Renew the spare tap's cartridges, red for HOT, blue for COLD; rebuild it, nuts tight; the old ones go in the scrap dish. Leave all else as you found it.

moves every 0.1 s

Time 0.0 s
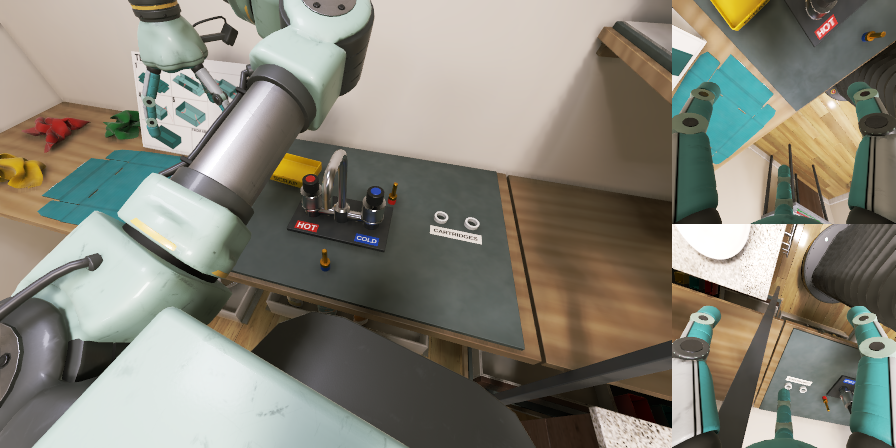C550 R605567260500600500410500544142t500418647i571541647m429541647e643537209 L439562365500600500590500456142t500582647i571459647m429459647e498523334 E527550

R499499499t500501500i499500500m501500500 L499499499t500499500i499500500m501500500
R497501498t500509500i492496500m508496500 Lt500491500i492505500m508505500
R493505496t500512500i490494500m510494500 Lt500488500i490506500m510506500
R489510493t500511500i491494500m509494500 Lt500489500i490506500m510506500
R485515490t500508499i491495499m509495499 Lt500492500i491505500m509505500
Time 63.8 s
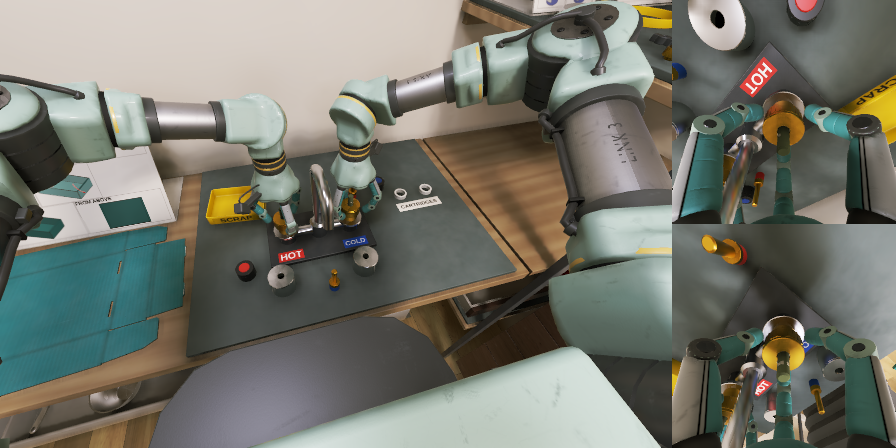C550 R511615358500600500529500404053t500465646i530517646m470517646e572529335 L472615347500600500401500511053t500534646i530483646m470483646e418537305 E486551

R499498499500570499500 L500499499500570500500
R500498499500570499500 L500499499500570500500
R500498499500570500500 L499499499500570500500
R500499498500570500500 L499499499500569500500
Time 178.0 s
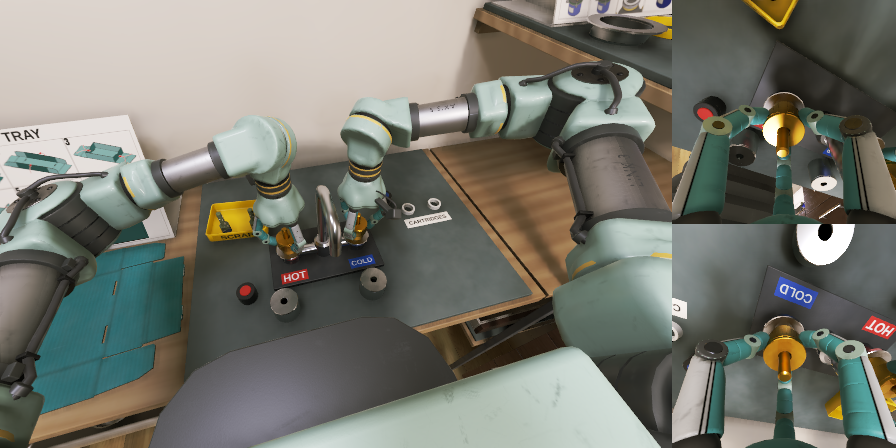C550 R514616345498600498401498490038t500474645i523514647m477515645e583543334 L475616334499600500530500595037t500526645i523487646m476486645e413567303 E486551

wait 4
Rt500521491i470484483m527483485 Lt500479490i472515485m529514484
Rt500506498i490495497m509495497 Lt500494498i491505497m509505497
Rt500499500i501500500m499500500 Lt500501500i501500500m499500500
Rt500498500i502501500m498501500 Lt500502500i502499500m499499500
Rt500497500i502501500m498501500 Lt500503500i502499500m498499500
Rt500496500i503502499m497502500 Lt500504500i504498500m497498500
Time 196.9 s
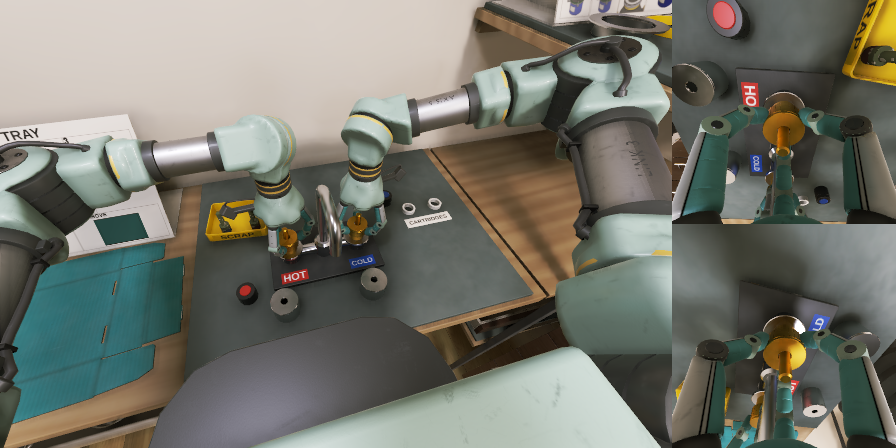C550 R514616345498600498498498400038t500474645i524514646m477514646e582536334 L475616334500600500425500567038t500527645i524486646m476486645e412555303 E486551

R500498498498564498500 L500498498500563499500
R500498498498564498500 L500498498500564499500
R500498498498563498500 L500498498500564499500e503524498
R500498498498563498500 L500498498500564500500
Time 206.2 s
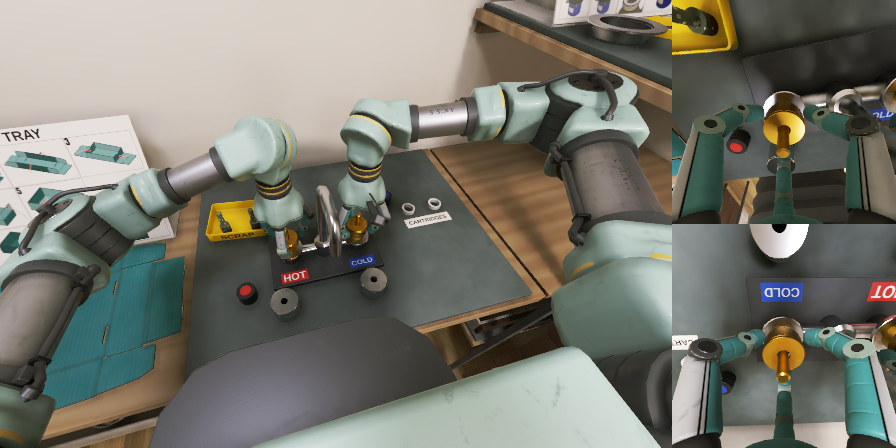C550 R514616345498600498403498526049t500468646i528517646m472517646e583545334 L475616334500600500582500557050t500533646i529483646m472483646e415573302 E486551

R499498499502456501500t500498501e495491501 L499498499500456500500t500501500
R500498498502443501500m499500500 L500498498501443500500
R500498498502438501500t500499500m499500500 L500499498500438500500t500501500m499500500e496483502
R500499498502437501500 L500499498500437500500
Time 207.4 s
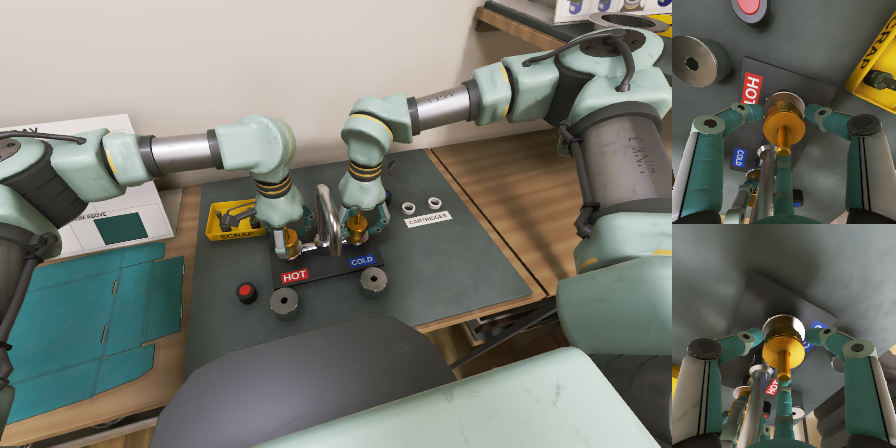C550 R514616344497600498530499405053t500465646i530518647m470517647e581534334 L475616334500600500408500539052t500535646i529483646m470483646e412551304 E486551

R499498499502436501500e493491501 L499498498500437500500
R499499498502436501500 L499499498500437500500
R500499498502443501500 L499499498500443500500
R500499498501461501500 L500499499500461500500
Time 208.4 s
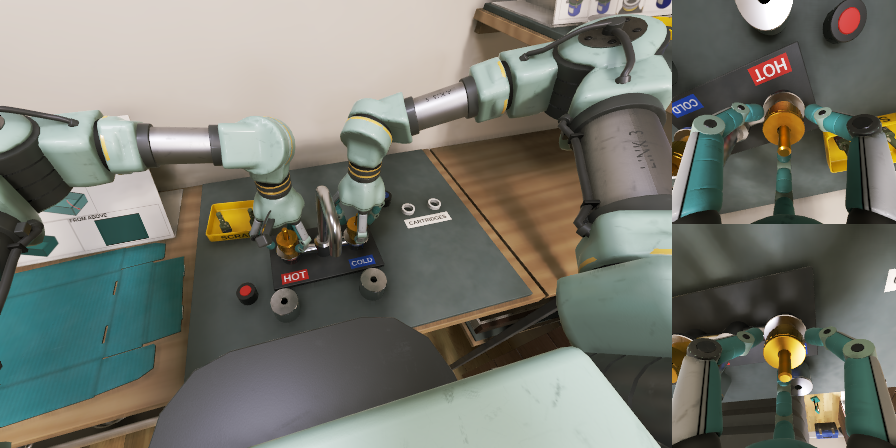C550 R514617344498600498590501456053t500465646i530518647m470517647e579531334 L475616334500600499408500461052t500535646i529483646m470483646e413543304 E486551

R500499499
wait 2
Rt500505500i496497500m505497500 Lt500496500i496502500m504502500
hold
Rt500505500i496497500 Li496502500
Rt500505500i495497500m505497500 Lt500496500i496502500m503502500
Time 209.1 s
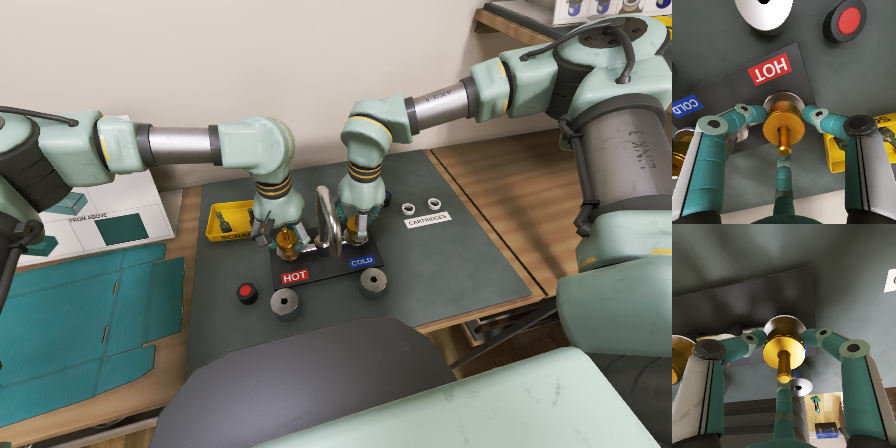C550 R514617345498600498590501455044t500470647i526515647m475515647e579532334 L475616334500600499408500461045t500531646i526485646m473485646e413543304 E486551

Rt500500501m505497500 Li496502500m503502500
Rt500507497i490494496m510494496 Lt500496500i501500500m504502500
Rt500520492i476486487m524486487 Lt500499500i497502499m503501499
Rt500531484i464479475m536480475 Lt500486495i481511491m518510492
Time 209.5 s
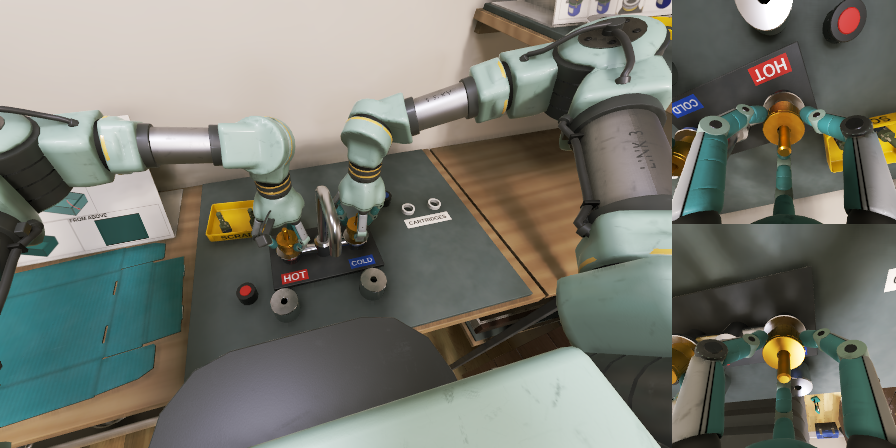C550 R514617344498600498589501455039t500472646i524514646m477513647e579532334 L475616334500600499408500461041t500528646i525486646m475485646e413543304 E486551

Rt500531483i463479474m537479473 Lt500475488i468519480m531518481
Lt500470484i463522474m536521475
R500498499500506500500t500530484 L499498498501506500500
R500498499500524499500 L499498499501524500500i464521475
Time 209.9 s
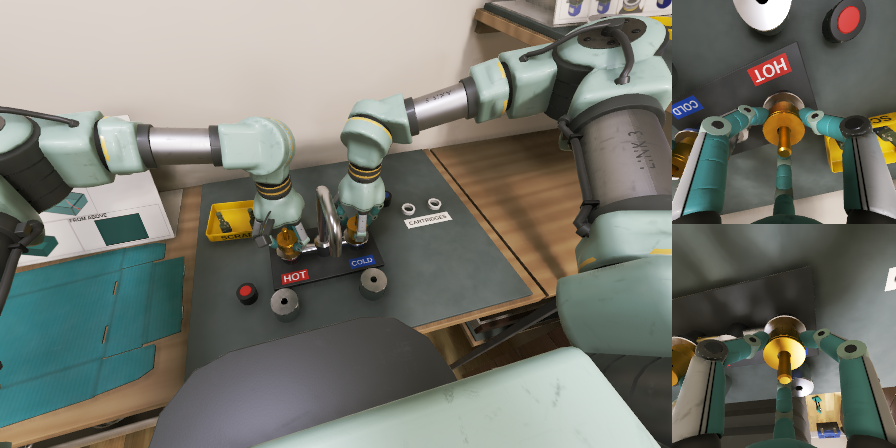C550 R514617344498600498588501452038t500473646i524514646m477514646e579532334 L475617334500600500407500464037t500526645i523486646m476486646e413543304 E486551

R500498499499544499500t500529485 L500498499500544500500
R500498499499557499500 L500498499500557500500t500472485
R500498499498562499500e501507501 L500498499500562500500e497526500
R500498498498563498500 L500498499500563500500
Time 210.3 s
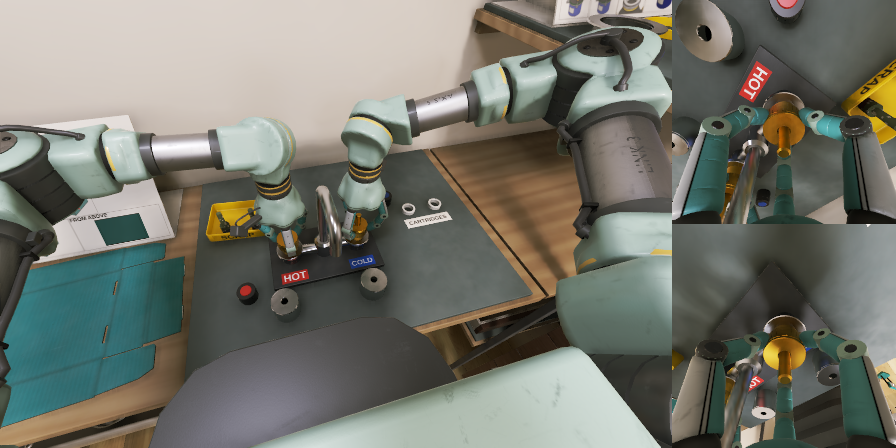C550 R514617345497600498543499410038t500473646i524514646m478514646e581534334 L475617334500600500403500526037t500526645i523486646m476487646e413549304 E486551

R500498498498564498500 L500498499500564500500
R500498498498564498500 L500498498500563500500
R500498498499564498500 L500498498500563499500
R500498498498563498500 L500498498500563500500
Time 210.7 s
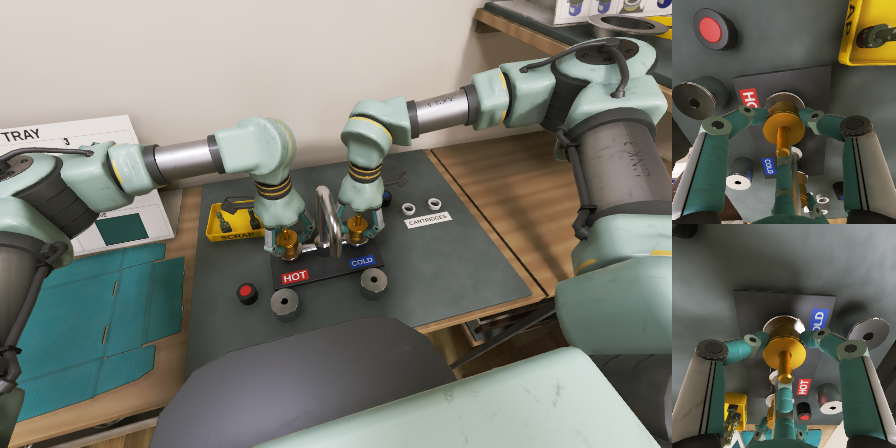C550 R514617345498600498479498402038t500473645i524514646m478514646e582537334 L475617334500600500439500579037t500526645i523486646m476487646e412556303 E486551

R500498498498563498500 L500498498500564500500e501524498
R500498498498563499500 L500498498500564500500
R500498498498564499500 L500498498500564499500
R500498497498564499500 L500498498500563500500e505525498
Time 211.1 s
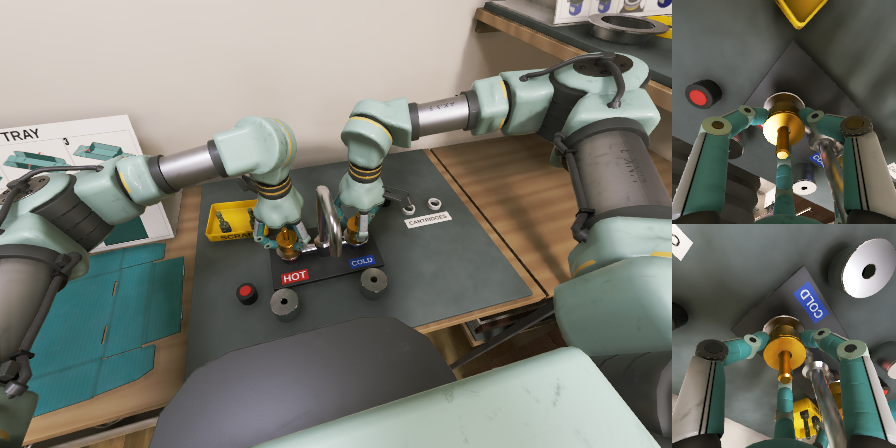C550 R514617345498600499419497441038t500474645i524514646m478514646e583540334 L475616334500600500508500600037t500526645i523486646m476487646e413564303 E486551

R500498497498564499500e500510501 L500498498500563500500
R500498497497564499500m535477474 L500498498500563500500m536519475
R500498497497557499500 L500498498500558500500
R499498497498539499500 L499498498500539500500
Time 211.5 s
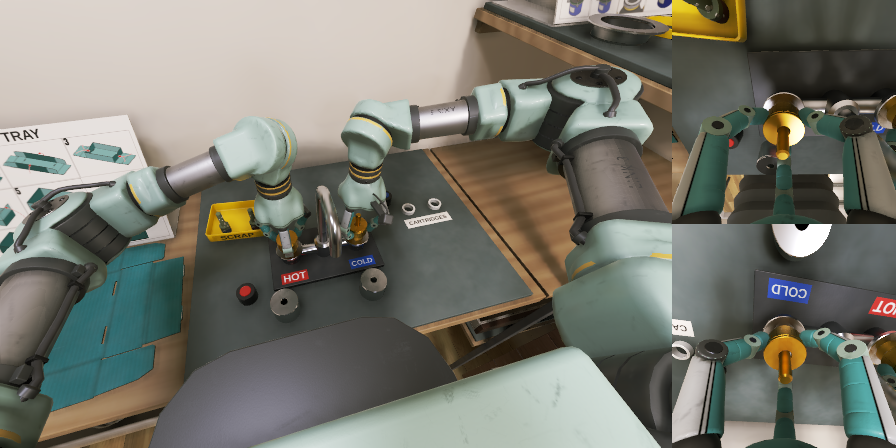C550 R514617344498600499402498517038t500474645i525514646m478514646e584544334 L475617334500600500577500564037t500526645i523486646m476486646e414571302 E486551

Ri462480473m534476474 L499498498500520500500
hold
hold
hold
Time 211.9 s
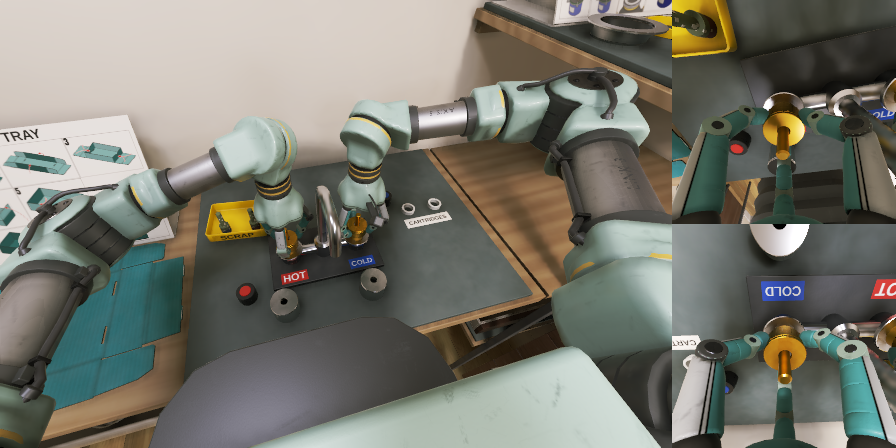C550 R514617344498600499404499527038t500474645i524514646m478514646e583545334 L475617334500600500583501556037t500526645i523486646m476486646e415573301 E486551

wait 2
Rt500519492i473485486m524484486 Lt500481491i475515486m526513486
Rt500505499i493496498m506496498 Lt500495499i494504498m507503498
Rt500499500i501500500m499500500 Lt500501500i501500500m499500500
Rt500498500i502501500m499501500 Lt500502500i502499500m498499500
Rt500497500i503502500m498501500 L499499498t500503500i502498500m497498500
Rt500496500i504502500m496502500 Lt500503500i502498500
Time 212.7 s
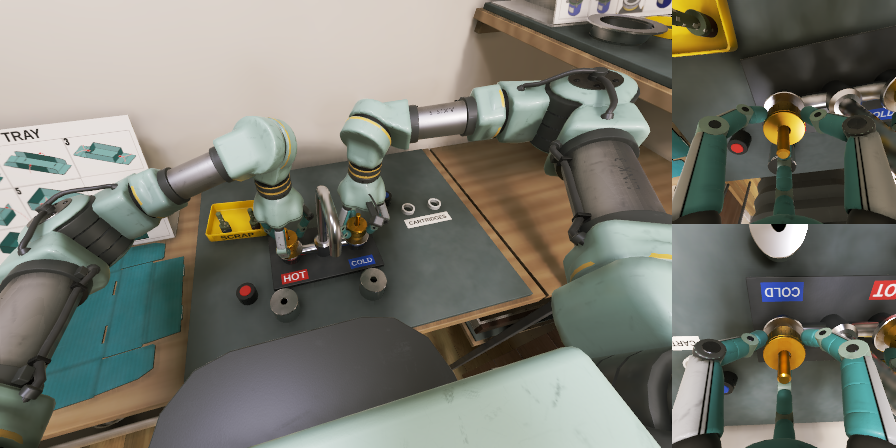C550 R514617344498600498404499527045t500470646i527515647m474516647e583545334 L475617334500600500583501556044t500530646i526485646m474485646e415572302 E486551

Rt500495500m496502500
Rt500497500m496502500 Li502499500m499499500
Rm498501500 Lt500502500i503499500m498499500
Rm499500500
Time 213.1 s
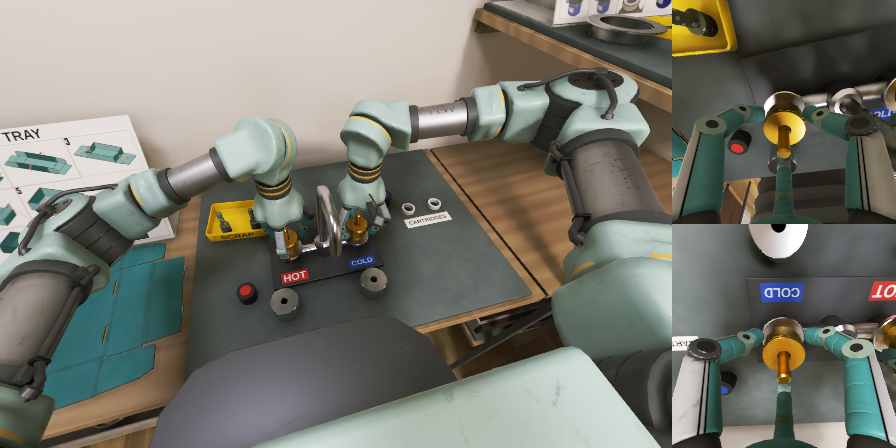C550 R514617344498600498404498527053t500466646i530517647m470518647e583545334 L475617334500600500583501556048t500532646i527483646m472484646e415573302 E486551

R500499499500494500500t500499500 L500498499500494500500
R500499499501476501500 L500498498500475500500t500501500
R500498499501457501500 L500498499501456500500e498489502
R499498499502443502500 L499499499501443500500
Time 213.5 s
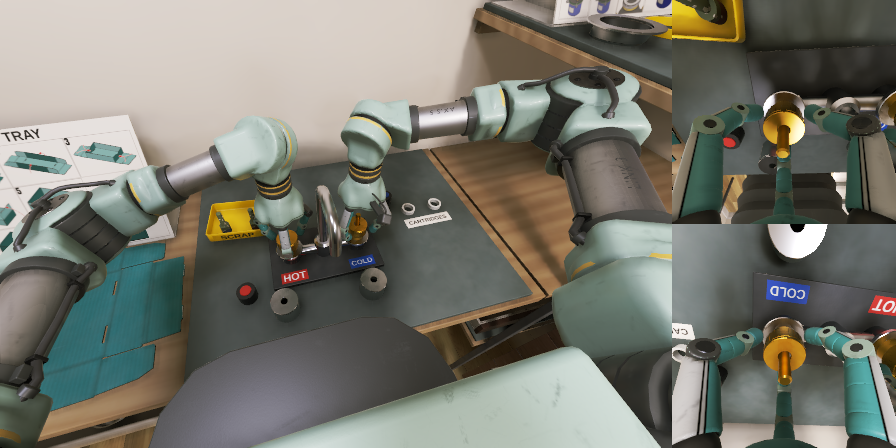C550 R514617345498600498400498506054t500465646i530517647m470518647e583544334 L475616334499600500568501573052t500534646i529483646m471483646e414570302 E486551

R499498499502438502500 L499499498500438500500
R499499498502437501500 L499498498500437500500
R499498498502436501500e493488501 L499498499500436500500
R499498498502436501500 L499499499501437500500
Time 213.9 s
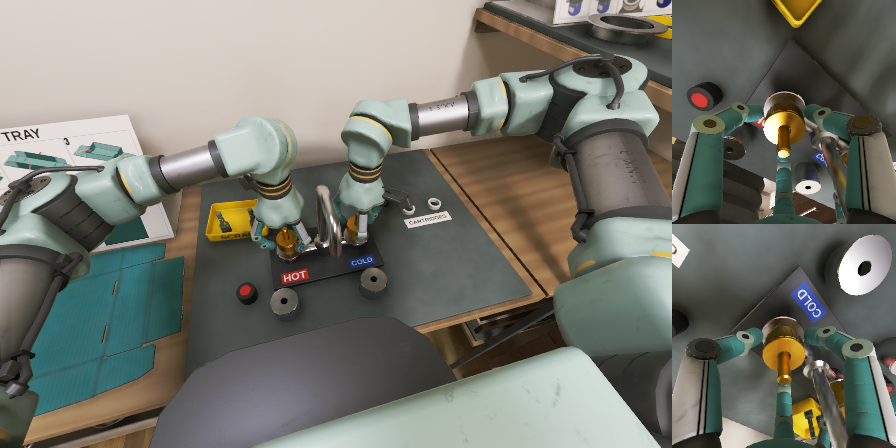C550 R514617345498600498422497438054t500465646i530517647m470518647e582540334 L475616334499600500503500600052t500534646i530483646m471483646e413563303 E486551

R499498499502436502500 L499499499501437500500e498484501
R500499499502437502500 L499499498500437500500
R500499499502437501500 L500499498500436500500
R500498499502437501500 L500498499500436500500
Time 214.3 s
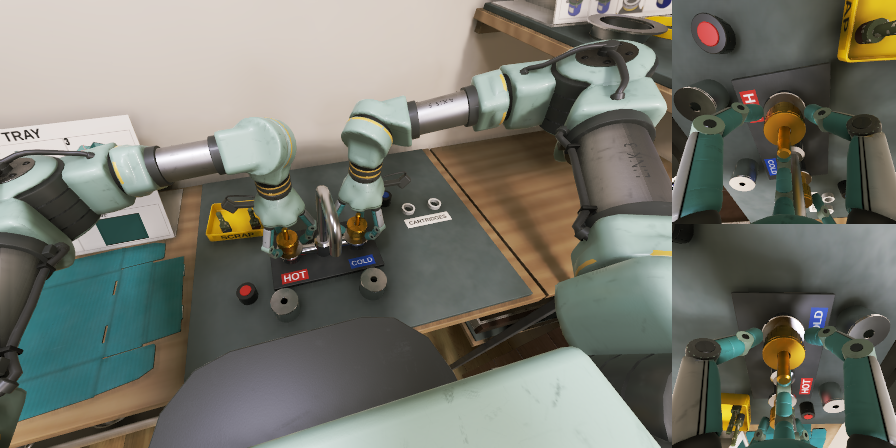C550 R514617345497600498484498401054t500465646i530517647m470518647e582537334 L475617334500600500435500576052t500534646i530483646m470483646e412556303 E486551

R499498499502437501500e494489500 L500498499501437500500
R499499498501437501500 L499498499500437500500
R499499498501437501500 L499499498500437500500
R500499498501436502500 L499498499500437500500
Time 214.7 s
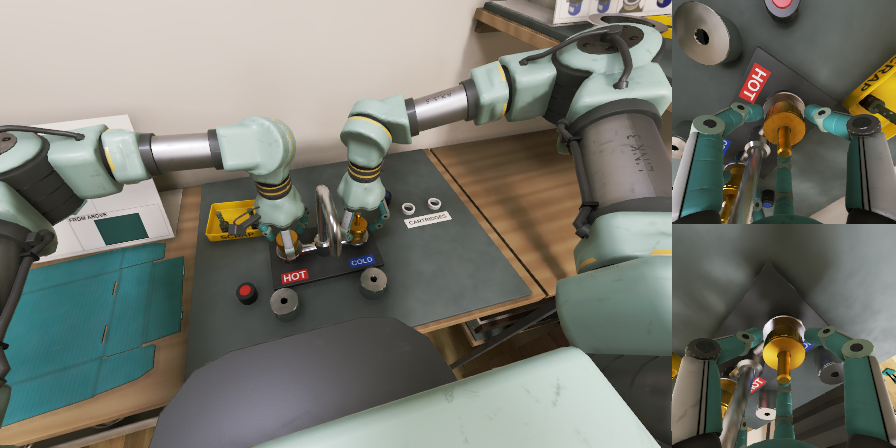C550 R514617344498600498555499416054t500465646i530517647m470518647e580533334 L475616334500600500401500512052t500534646i530483646m470483646e412548304 E486551

R500498499502442502500 L500498499500443500500
R500498499501461501500 L500498499500461500500
R500498498501481500500
hold
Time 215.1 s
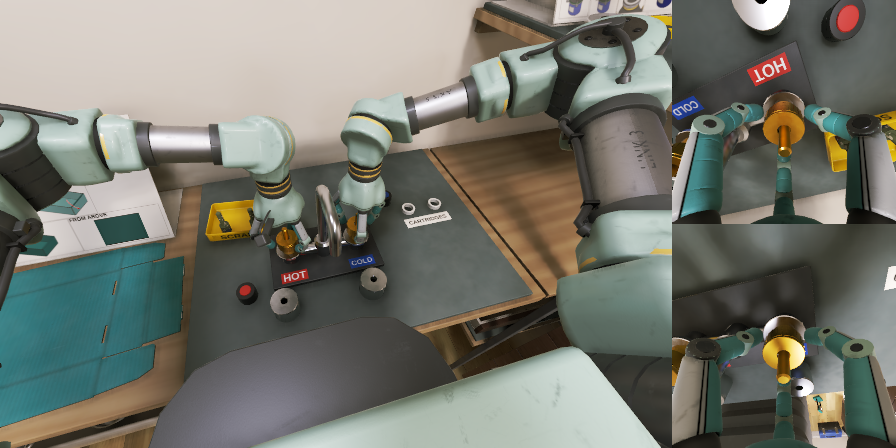C550 R514616345498600498589501455054t500465646i530517647m470518647e579531334 L475616334500600499408499461052t500534646i530483646m470483646e413542304 E486551

R499499499
R499499499
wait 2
Rt500504501i495497500m504497500 Lt500496500i496502500m504502500
hold
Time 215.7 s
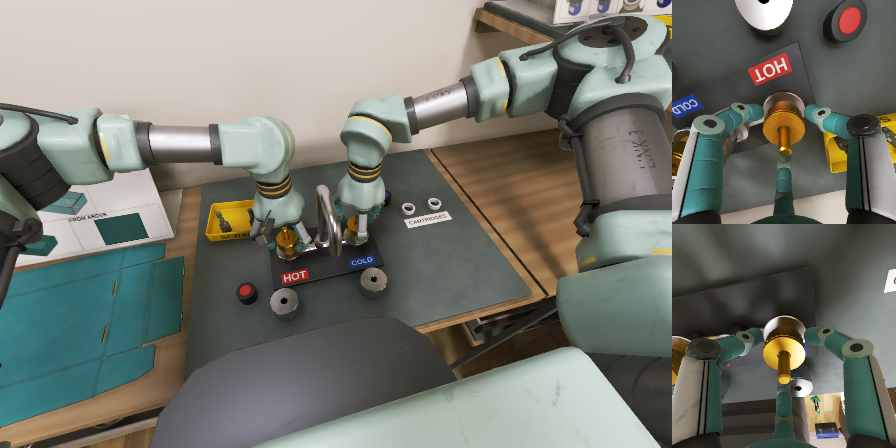C550 R514617345498600498589501455052t500466646i529516647m471517647e579531334 L475616334500600499408499461051t500533646i529483646m471483646e414542304 E486551

Rt500504500i495497499m504497500 Li496502500
Rt500506500i495497500m504498500 Lt500496500i496502500m504502500
Rt500506500i499500500m504498500 Li496502500m499500500
Rt500502500m505498500 Lt500499500i498502499m502501499
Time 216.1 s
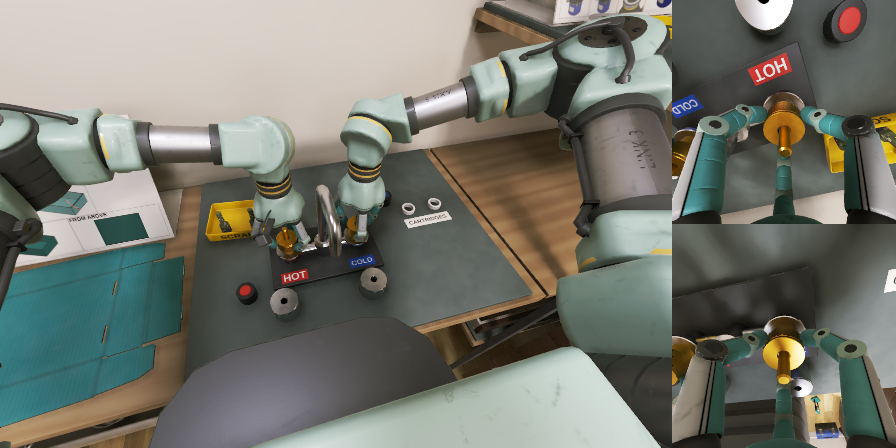C550 R514616345498600498589501455042t500472647i526515647m475514647e579531334 L475616334500600499408499461044t500529646i525485647m473485646e413542304 E486551

Rt500508497i487493495m511494496 Lt500487495i483510492m518510492
Rt500519491i474485486m524486487 Lt500476489i470518482m532518482
R500499499500505500500t500523489i470482482m528484483 L499499499501505500500t500470485i464522475m537521475e498509500
R500498498499522500500i471483483 L499499499501522500500t500471485i464521475
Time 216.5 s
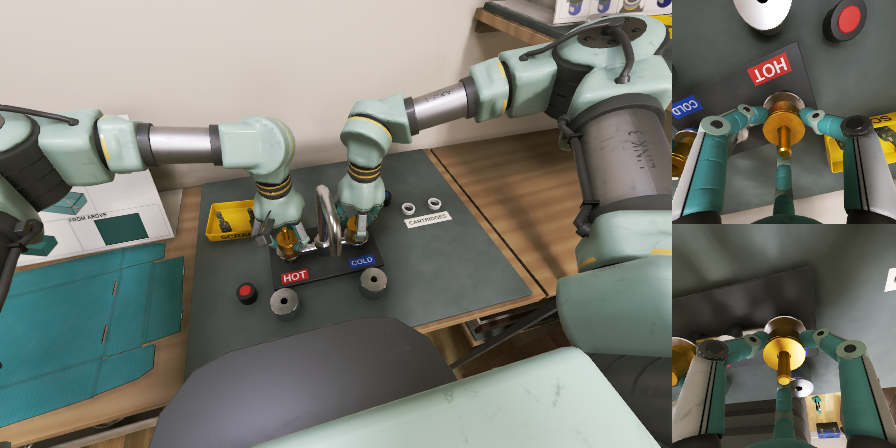C550 R514617345498600498588501453039t500473646i524513646m477514646e579532334 L475617334500600500407500463039t500527645i524486646m476486645e413543304 E486551

R500498498499540499500t500523489i470483482 L499498498500540500500m535520476
R500498498499553499500t500522490i471484484m526484485 L499498498500553500500m535521476
R500498498499557498500e501506501 L500498498500557500500
R500498498499558499500 L500498498500558499500
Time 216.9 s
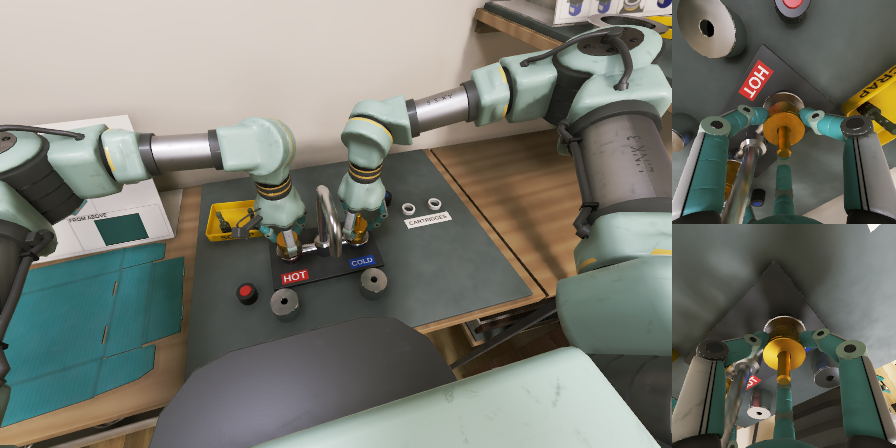C550 R514617344498600498548500412039t500473646i524514646m477514646e581534334 L475617334500600500402500521039t500527645i523486646m476486645e412549303 E486551

R500498498498556498500 L500498498500556500500
R500498498498550499500 L500498499500550500500
R500498498498543499500i471483483m528484484 L500498498500542500500
R500498498499538499500i471484483m527484484 L500498498500537500500
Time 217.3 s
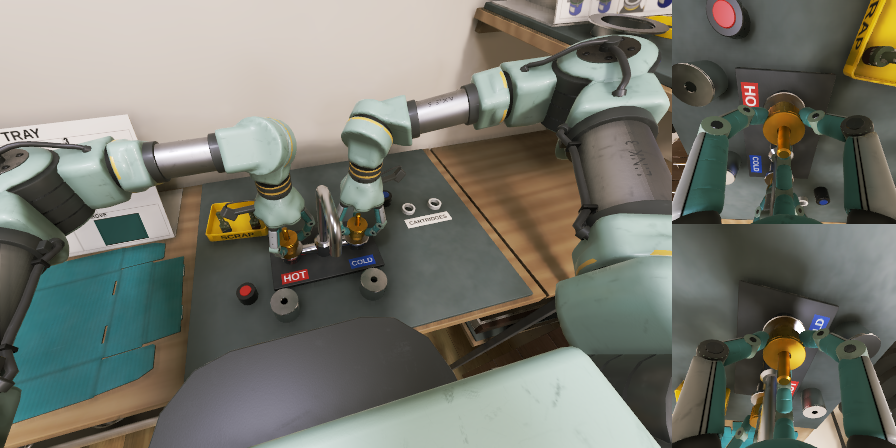C550 R514617344497600498492498400038t500473646i524513646m477514646e582536334 L475617334500600500429500570039t500527645i523486646m476486645e412554303 E486551

R500498498499535499500i470483483 L500498498500535500500
R500498498499535499500t500525487i467482479m531481480 L500498498500535500500
R500498498499535499500t500528485i464480475m534479476e499504501 L500498498500535500500
R500498498498535499500t500530484i462479473m536478474 L500498498500535499500
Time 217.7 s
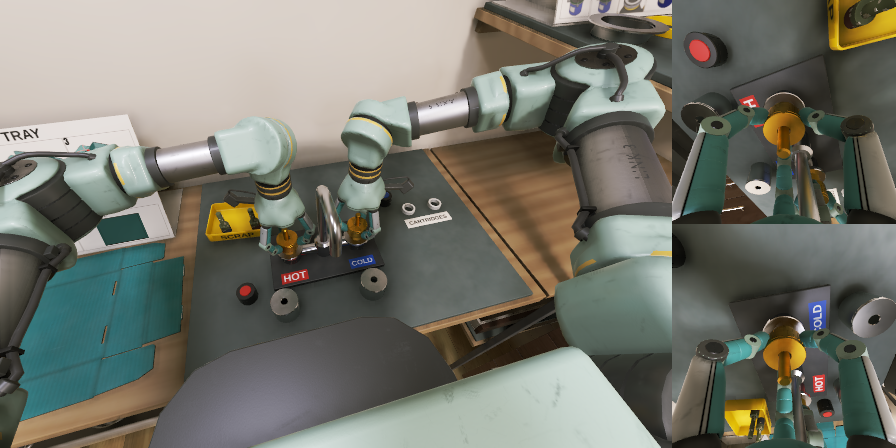C550 R514617344498600499453498412038t500474646i524514646m477514646e582538334 L475617334500600500462500593039t500527645i523486646m476487645e412558303 E486551

R500498498498535499500 L500498498500535499500e502517499
R500498498499535499500t500529485 L500498498500535500500
R500498497499535499500 L500498498500535500500
R500498497499535499500 L500498498500535500500m537519476
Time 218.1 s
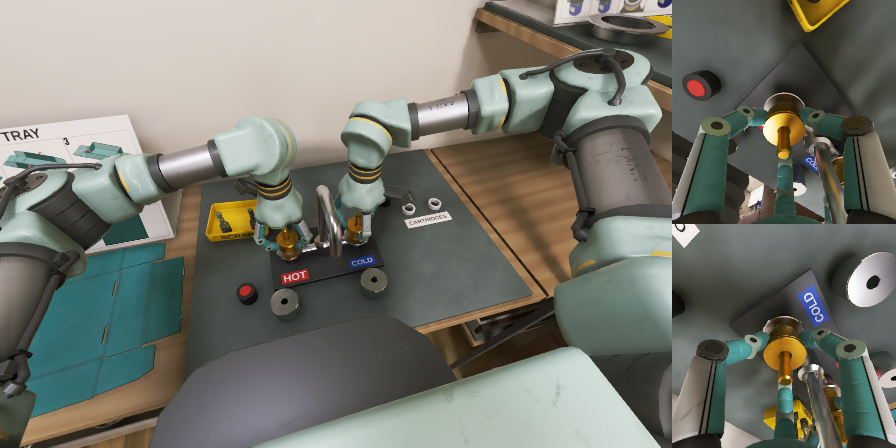C550 R514617345498600499423498437038t500474646i525513646m478515646e582539334 L475617334500600500501500600039t500527645i522484645m474489645e413563303 E486551

R500497497498535499500 L500498498500535500500
R500497497498535499500 L500498498500535500500i468525476m539515476
R500498497498535499500i460481472m533476475 L500498498500536500500
R500498497499535500500 L501498498500536500500i471527476m541512475e505516499
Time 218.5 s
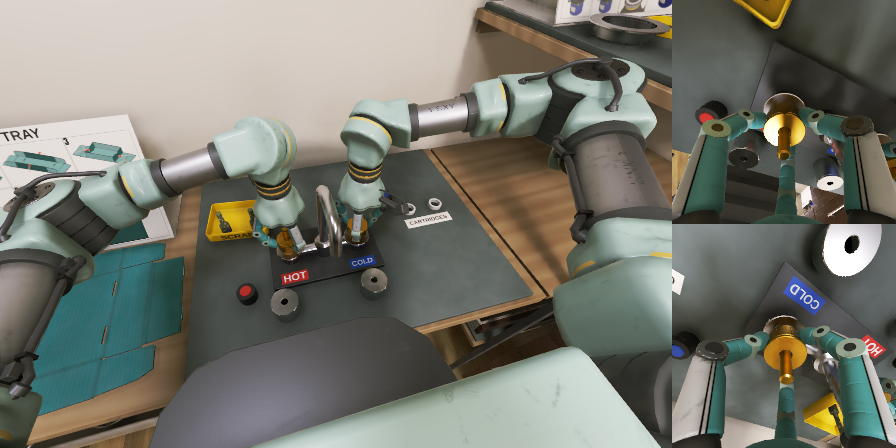C550 R514617345498600498406498467038t500474646i526511647m480516646e583542334 L475617334500600500536500593038t500527645i519482645m473491645e413566302 E486551

R500497496499532500500i458483472m531474475 L500498498500532500500
R499497496499523500500 L500498497500522500500t500473486i472529476m542510475
R499497496i457485472m529472476 Li473531476m543509475
hold
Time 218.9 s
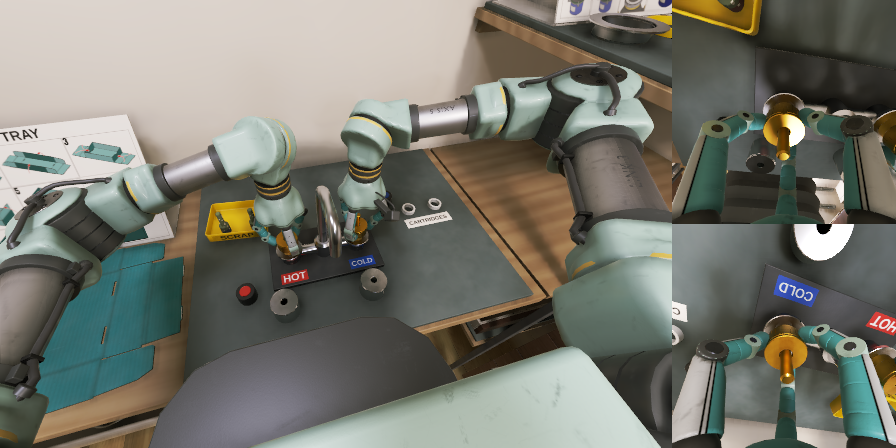C550 R514617345498600499400498494038t500474646i528510647m481517645e583543334 L475617334500600499560501580038t500526645i518481645m473492645e414569301 E486551

Ri455487472m528471476 Li474533476m544507475
hold
R499498498500500500500 Li474534476m544505475
Rt501529485i455488472m527470476
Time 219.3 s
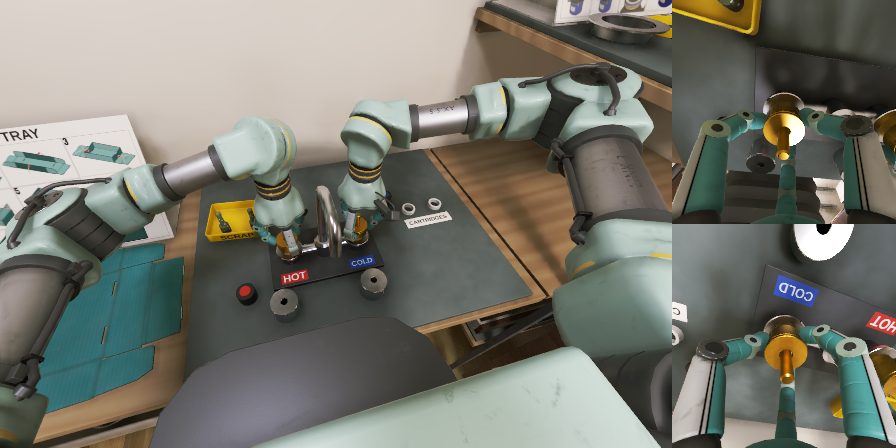C550 R514617345498600499400498493038t500474646i527511647m481517645e583543334 L475617334500600500560501580038t500527645i519482645m473492645e414569302 E486551

Lt499473486i474535475m544504475
L500498498
Rt501529485i454488471m527469476
R499498498500500500500 Lt499472486i474535474
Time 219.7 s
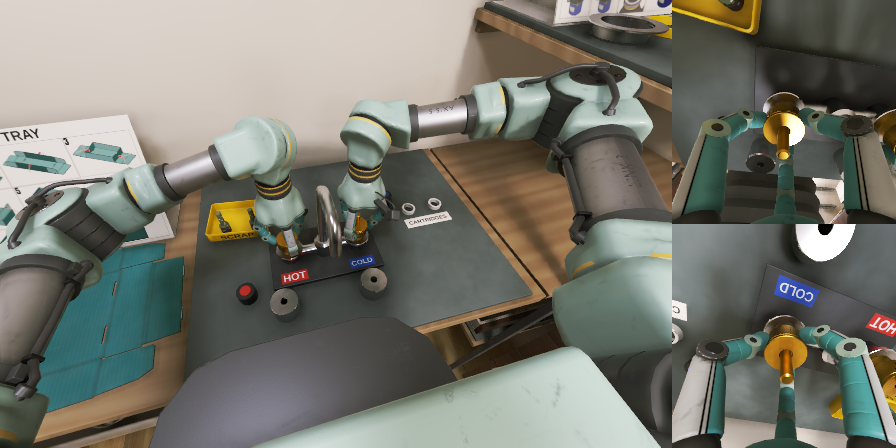C550 R514617345498600499400498492038t500474646i527511647m480516645e583543334 L475617334500600499560501580038t500527645i520482645m475489645e414569302 E486551

hold
Rt501529485i454489471m527468476 Lt499473486i474536474m543505475
hold
R499498498500503500500t501518492i468489484m521480486 Lt499483493i481524486m529506487
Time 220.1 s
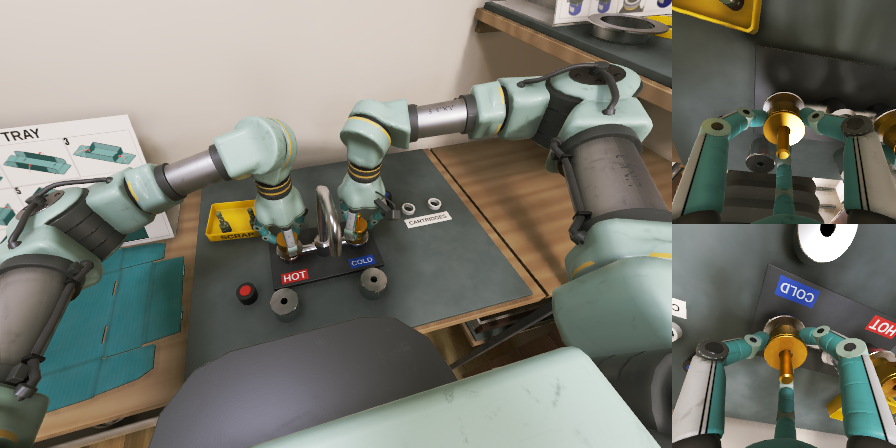C550 R514617345498600499400498490038t500474646i527512647m480516646e583543334 L475617334500600499560501580038t500527645i522484646m477487645e414569302 E486551

R499498497499505500500t500503499i494499499m504496499 Lt500497499i496504499m504503499
R499497496499506500500t500499500i501501500m499501500 Lt500501500i500499500m498502500
Rt500498500i501502500m498501500 Lt500502500i501498500m497500500
Rt500498500i502503500m497501500 Lt500503500i503499500m497499500
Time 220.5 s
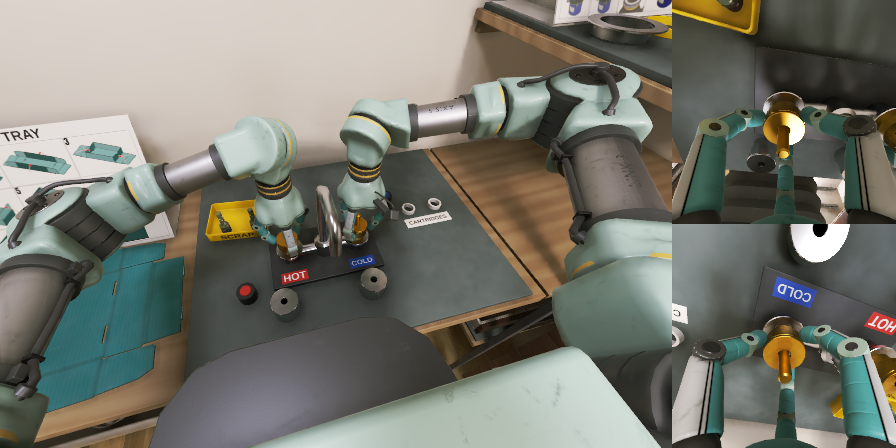C550 R514617345498600498400498495044t500470646i528512647m477519646e583543334 L475617334500600499561501579043t500530645i523481646m473488646e414569302 E486551

Rt500495500i505504500m494502500 Lt500506500i507498500m495496500
Rt500488500i508507500m487503500 Lt500511500i513497500m492493500
R500499499t500490500m488503500 Lt500508501i510498500
Rt500494500i503505499m492501500 Lt500505501
